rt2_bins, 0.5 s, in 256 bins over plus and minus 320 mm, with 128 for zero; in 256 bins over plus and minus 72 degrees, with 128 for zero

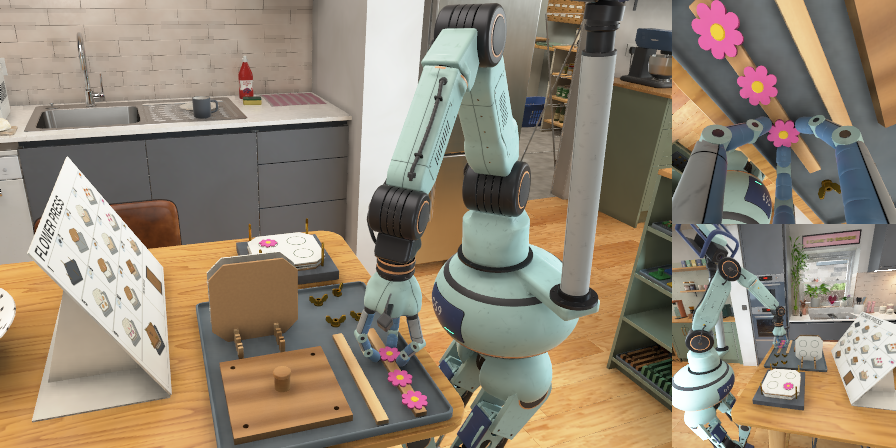R 331 285 973, 0 0 -100, 50 -87 0, 33, tips 0 -25 146, 20 12 147, -22 13 146. Base. Camera 654 996 1545, -28 -87 -40, -96 29 2

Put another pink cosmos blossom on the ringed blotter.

0 128 127 134 128 128 128 222 128 128 128 128 128 128 128 128 128 128 128 128
